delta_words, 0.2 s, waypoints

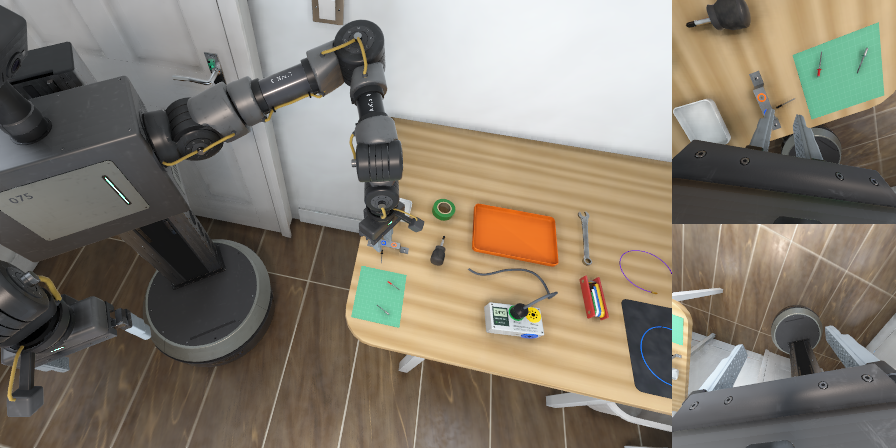R -353 572 106, 0 100 0, -92 0 -39, 110. L 119 821 408, 11 99 -10, -71 1 -71, 28. Camera 893, 0 87 49, 100 0 0

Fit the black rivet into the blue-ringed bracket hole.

R near 1 tipaway 0 L right 1 down 3 near 5 tipaway 6 cw 12 tipleft 5
